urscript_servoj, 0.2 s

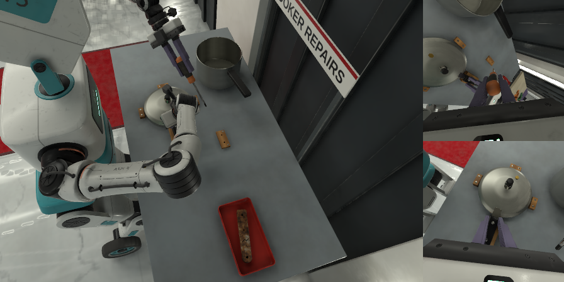R joints 114 24 -119 110 -58 45 -38, 373 18 69, -11 41 -90, 97 26 0, 26. L joints 135 61 -123 119 -54 43 100, 452 112 236, 30 -66 -69, 71 -33 62, 29. Torso joints 269. Base. Camera 301 -604 971, 17 48 -86, 95 -30 2
servoj([1.9830, 0.4240, -2.0767, 1.9190, -1.0139, 0.7782, -0.6629]) # right
rq_move(203) # right
servoj([2.3599, 1.0686, -2.1461, 2.0845, -0.9375, 0.7472, 1.7390]) # left
rq_move(198) # left
set_torso([0.269])
set_base([0.000, 0.000, 0.0000])

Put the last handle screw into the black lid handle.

servoj([1.9841, 0.4243, -2.0768, 1.9198, -1.0136, 0.7788, -0.6624]) # right
rq_move(196) # right
servoj([2.3601, 1.0697, -2.1460, 2.0852, -0.9374, 0.7467, 1.7387]) # left
rq_move(217) # left
